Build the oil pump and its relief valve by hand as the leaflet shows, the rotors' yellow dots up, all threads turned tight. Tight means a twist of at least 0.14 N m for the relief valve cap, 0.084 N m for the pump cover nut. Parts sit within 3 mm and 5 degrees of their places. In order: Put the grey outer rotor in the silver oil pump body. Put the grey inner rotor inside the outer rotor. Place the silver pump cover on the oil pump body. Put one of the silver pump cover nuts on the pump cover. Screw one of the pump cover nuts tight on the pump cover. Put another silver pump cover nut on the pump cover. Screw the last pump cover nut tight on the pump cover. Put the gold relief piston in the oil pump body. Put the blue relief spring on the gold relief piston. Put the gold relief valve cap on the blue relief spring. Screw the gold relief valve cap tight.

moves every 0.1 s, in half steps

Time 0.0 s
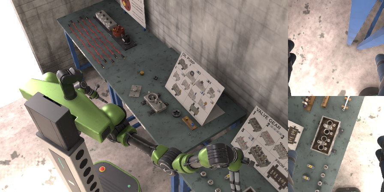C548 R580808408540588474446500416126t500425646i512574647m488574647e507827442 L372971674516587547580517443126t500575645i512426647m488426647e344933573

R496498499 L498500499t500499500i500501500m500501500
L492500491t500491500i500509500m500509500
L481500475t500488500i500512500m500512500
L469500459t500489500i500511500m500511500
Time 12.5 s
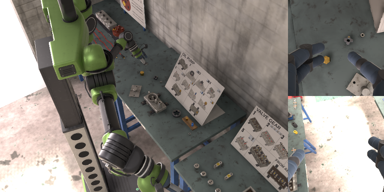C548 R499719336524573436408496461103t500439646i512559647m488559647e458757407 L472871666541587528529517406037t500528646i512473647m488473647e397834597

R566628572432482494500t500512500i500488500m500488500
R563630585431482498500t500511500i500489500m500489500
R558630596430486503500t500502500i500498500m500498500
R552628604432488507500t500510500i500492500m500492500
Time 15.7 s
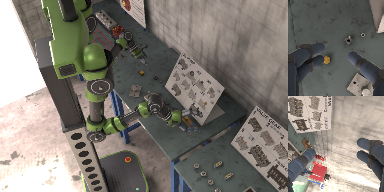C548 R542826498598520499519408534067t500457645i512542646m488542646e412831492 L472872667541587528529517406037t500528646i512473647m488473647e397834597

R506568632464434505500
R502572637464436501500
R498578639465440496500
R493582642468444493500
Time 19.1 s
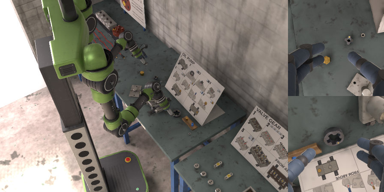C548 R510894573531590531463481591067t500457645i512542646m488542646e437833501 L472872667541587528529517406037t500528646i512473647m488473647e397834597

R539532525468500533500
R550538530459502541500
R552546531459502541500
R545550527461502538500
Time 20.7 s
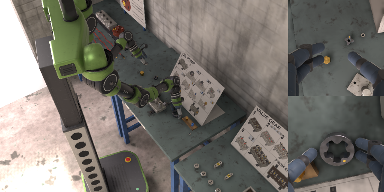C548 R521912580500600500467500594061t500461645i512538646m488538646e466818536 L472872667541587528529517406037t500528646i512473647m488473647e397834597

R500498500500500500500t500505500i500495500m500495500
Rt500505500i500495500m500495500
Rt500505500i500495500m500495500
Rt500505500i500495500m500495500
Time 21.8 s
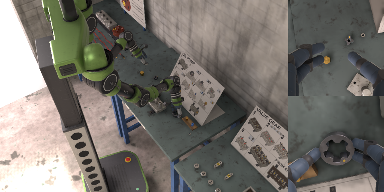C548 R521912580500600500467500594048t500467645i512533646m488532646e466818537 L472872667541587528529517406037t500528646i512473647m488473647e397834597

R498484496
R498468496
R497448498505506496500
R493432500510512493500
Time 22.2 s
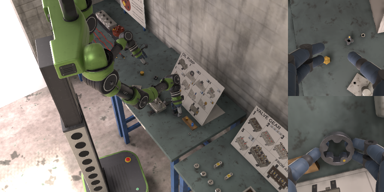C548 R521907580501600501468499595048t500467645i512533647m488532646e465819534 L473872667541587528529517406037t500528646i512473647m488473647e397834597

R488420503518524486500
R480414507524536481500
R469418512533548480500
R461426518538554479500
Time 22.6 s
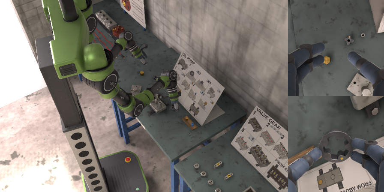C548 R518895582512598513486488598038t500473644i512529646m488527645e457825526 L472872667541587528529517406037t500528646i512473647m488473647e397834597

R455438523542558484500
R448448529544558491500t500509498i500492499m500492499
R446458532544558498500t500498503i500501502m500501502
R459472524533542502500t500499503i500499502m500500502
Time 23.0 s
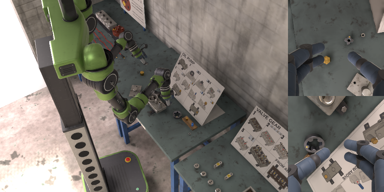C548 R511887587525592530515466593024t500480644i512522646m488521645e450829518 L472872667541587528529517406037t500528646i512473647m488473647e397834597

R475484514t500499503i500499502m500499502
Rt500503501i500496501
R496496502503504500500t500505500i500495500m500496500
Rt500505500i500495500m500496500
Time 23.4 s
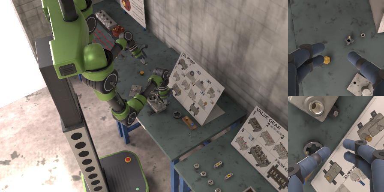C548 R509885589526591533522461589019t500483646i512519647m488519646e448830516 L473872667541587528529517406037t500528646i512473647m488473647e397834597

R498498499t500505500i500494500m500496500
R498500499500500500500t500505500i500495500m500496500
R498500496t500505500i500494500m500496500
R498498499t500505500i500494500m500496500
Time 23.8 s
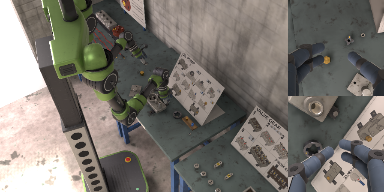C548 R509885589526591533522461589008t500488646i512513647m488515646e448830516 L472872667541587528529517406037t500528646i512473647m488473647e397834597

Rt500505500i500494500m500496500
Rt500505500i500494500m500496500
R500498497500494497500t500490500i500508500m500505500
R500496493494482491500t500480500i500518500m500515500
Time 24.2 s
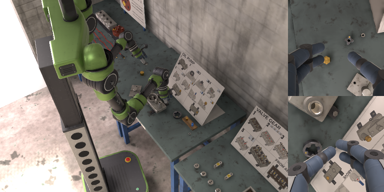C548 R509885589526591533521461590007t500488646i512511647m488514646e448830516 L472872667541587528529517406037t500528646i512473647m488473647e397834597

R501496488489464484500t500477500i500525500m500521500
R502494484484450481500t500474500i500527500m500524501
R503496480481438476500t500481499m500519500
R504496475478434473500
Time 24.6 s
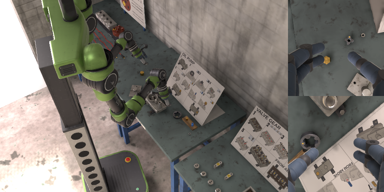C548 R510885587527591533493468594061t500460646i512538647m488538647e446831514 L472872667541587528529517406037t500528646i512473647m488473647e397834597

R506498472477430470500i500505499
R507500468477430470500t500498500
R507500468477430470500
R507502468476430472500i500501500
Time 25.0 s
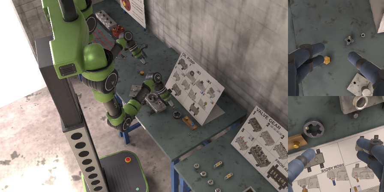C548 R511885582529590532454484587068t500457645i512541646m488542647e441833508 L472872667541587528529517406037t500528646i512473647m488473647e397834597

R507504468474430471500
R507506468474430471500
R507506468476430469500
R508508466477432470500
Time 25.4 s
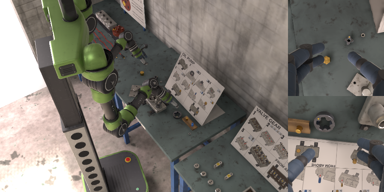C548 R513886578530590531423504564068t500457645i512542647m488542647e436833500 L472872667541587528529517406037t500528646i512473647m488473647e397834597

R507512468476432472500
R507516468474432471500
R507518470474430471500
R506522472474430471500
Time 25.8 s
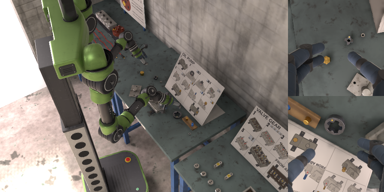C548 R514888574532590531409521535068t500457645i512542647m488542647e431833492 L472872667541587528529517406037t500528646i512473647m488473647e397834597

R504526478476434475500
R502530481478442476500
R500526487483454482500
R500518493
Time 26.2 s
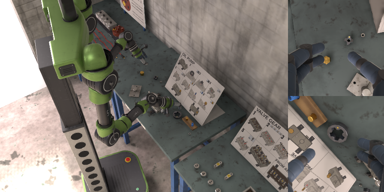C548 R515893571533589530407536497068t500457645i512542647m488542647e427833487 L473872667541587528529517406037t500528646i512473647m488473647e397834597

R499508494496486495500
hold
hold
hold
hold
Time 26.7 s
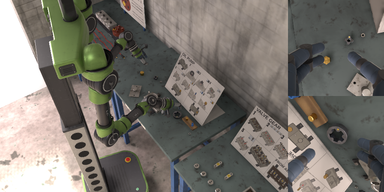C548 R515893570534589531407537494068t500457645i512542647m488542647e426833487 L473872667541587528529517406037t500528646i512473647m488473647e397834597

R507510508491500508500
R516520515480500520500
R528532526469500534500
R535538534462500544500
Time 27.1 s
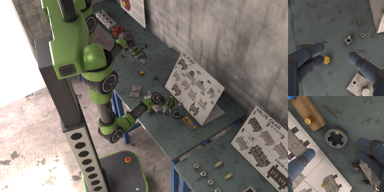C548 R517897572524595521404526491068t500457645i512542647m488542647e431834492 L472871667541587528529517406037t500528646i512473647m488473647e397834597

R533546535461500545500
R530552533464500541500
R520556523473500530500
R510554513483500520500
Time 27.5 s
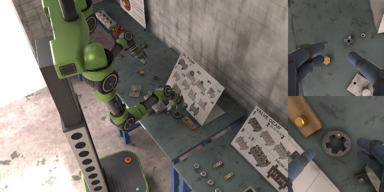C548 R522906577503600503401503488068t500457645i512542647m488542647e445832509 L473872667541587528529517406037t500528646i512473647m488473647e397834597

R504548505
R500538500
R500524497
R500512497500500500500
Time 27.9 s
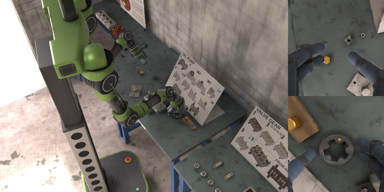C548 R522912577500600500401500488068t500457645i512542647m488542647e449831513 L472872667541587528529517406037t500528646i512473647m488473647e397834597

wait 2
R498500499
hold
Rt500504500i500496500m500496500
Rt500505500i500495500m500495500
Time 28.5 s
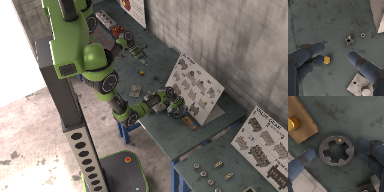C548 R522912577500600500401500488068t500457645i512542647m488542647e449830514 L472872667541587528529517406037t500528646i512473647m488473647e397834597

R498498499500502500500t500505500i500495500m500495500
Rt500505500i500495500m500495500
R498498499500500500500t500505500i500495500m500495500
Rt500505500i500495500m500495500
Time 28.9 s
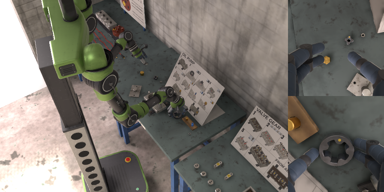C548 R522912577500600500401500489055t500463645i512536647m488536647e450830514 L472872667541587528529517406037t500528646i512473647m488473647e397834597

Rt500505500i500495500m500495500
Rt500505500i500495500m500495500
Rt500503500i500498500m500498500
Rt500509498i500493499m500493499
Rt500516496i500488497m500488497
Rt500518495i500486497m500486497
Rt500518496i500485497m500485497
hold
R500496497t500518496
R500484497
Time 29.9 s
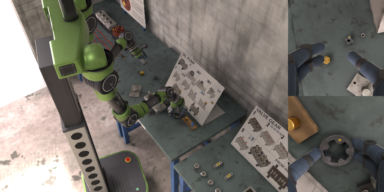C548 R522912577500600500401500488048t500468645i512532647m488532647e449830514 L472872667541587528529517406037t500528646i512473647m488473647e397834597

R498468499
R494442501504498495500
R489422504507494490500
R475400514516486482500
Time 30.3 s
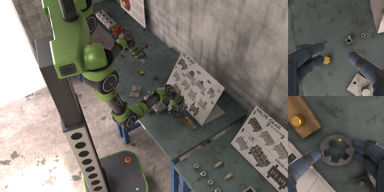C548 R522905578502600501401502487048t500468645i512532647m488532647e447831511 L473872667541587528529517406037t500528646i512473647m488473647e397834597

R458390526524476475500
R436394542527466470500
R417406557527458470500
R400426570522450474500
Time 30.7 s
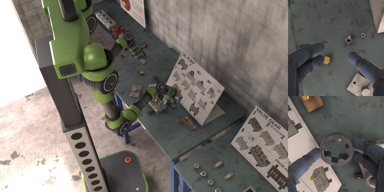C548 R514889584515598515405518473048t500468645i512532647m488532647e438833501 L472872667541587528529517406037t500528646i512473647m488473647e397834597

R391446581514446481500
R387468587502442491500
R386488592490442500500
R391508588476444509500
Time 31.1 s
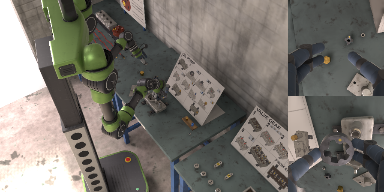C548 R499883595517596524417527451048t500468645i512532647m488532647e435834498 L472872667541587528529517406037t500528646i512473647m488473647e397834597

R401526581465448516500
R421540565460458520500
R441544548461466518500
R464534528472478514500
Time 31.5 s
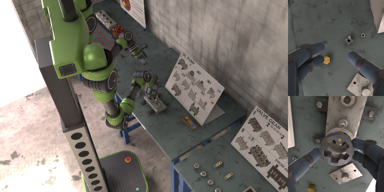C548 R483889608504600507433508426048t500468645i512532647m488532647e439832511 L473872667541587528529517406037t500528646i512473647m488473647e397834597

hold
hold
hold
R498498499
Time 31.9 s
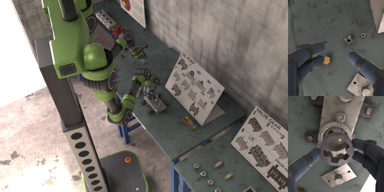C548 R481891610500600500437500422048t500468645i512532647m488532647e440831515 L472872667541587528529517406037t500528646i512473647m488473647e397834597

hold
hold
R500506500
R501514498
